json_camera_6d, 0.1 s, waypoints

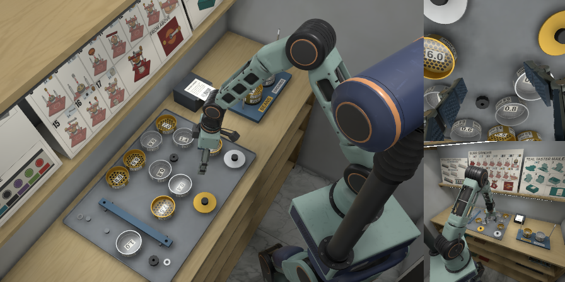R -35 58 1397, -17 58 80, 1 81 -59, 91. Base. Camera 1252, 0 -59 -81
{"arm": {"position": [-0.035, 0.058, 1.397], "rotation": [0.985, 0.093, 0.146, 0.010, 0.809, -0.588], "gripper": 0.091}, "base": [0.000, 0.000, 0.000]}

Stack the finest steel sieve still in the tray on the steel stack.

{"arm": {"position": [-0.082, 0.098, 1.381], "rotation": [0.978, 0.152, 0.145, -0.038, 0.806, -0.591], "gripper": 0.091}, "base": [0.000, 0.000, 0.000]}
